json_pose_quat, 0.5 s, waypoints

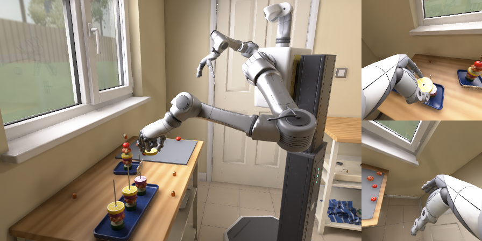R 559 -58 430, 0 0 -100, 100 0 0, 104, tips 9 -10 133, 25 112 135, 7 113 135, -11 113 131. L 253 678 208, 39 -16 -91, -38 -93 0, 29, tips 13 -18 134, 17 -76 135, 7 -49 67, -11 -46 60. Base. Camera -397 1192 536, 67 -70 -26, -73 -69 -1
{"right": {"position": [0.559, -0.058, 0.430], "rotation": [0.000, 0.707, 0.707, -0.001], "gripper": 0.104, "thumb": [0.009, -0.010, 0.133], "index": [0.025, 0.112, 0.135], "middle": [0.007, 0.113, 0.135], "ring": [-0.011, 0.113, 0.131]}, "left": {"position": [0.253, 0.678, 0.208], "rotation": [0.042, 0.958, -0.188, 0.212], "gripper": 0.029, "thumb": [0.013, -0.018, 0.134], "index": [0.017, -0.076, 0.135], "middle": [0.007, -0.049, 0.067], "ring": [-0.011, -0.046, 0.060]}, "base": [0.000, 0.000, 0.000]}

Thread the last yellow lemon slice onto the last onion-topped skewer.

{"right": {"position": [0.559, -0.059, 0.429]}, "left": {"position": [0.300, 0.697, 0.202], "gripper": 0.013, "thumb": [0.014, -0.029, 0.132], "index": [0.018, -0.065, 0.133], "middle": [0.007, -0.048, 0.068], "ring": [-0.011, -0.045, 0.061]}}
